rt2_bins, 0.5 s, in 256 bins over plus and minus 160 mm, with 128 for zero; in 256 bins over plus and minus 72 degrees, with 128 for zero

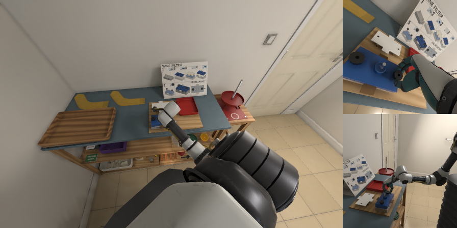R 449 -389 893, 0 0 -100, 74 -67 0, 23, tips 15 27 124, 24 67 125, 6 65 125, -10 41 57, -21 41 52. Base. Head -41 50. Camera 49 -55 1539, 49 -42 -77, -65 -76 0

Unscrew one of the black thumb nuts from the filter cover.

0 128 128 128 128 128 220 232 127 122 130 128 131 129 128 131 129 128 129 128 128 128 128 128 128 128 128 128
